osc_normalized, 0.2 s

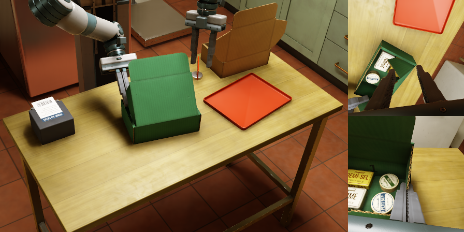R 572 -117 101, 82 -6 -57, -8 -100 -1, 2. L 598 141 227, 27 -15 -95, 78 61 13, 47. Base. Camera 1762 -540 1148, -67 34 -66, 41 91 6

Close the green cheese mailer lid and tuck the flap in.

[0.000, 0.000, 0.000, 0.000, 0.000, 0.000, 0.98, 0.066, -0.046, 0.088, 0.073, 0.062, -0.213, 0.15, 0.000, 0.000, 0.000]
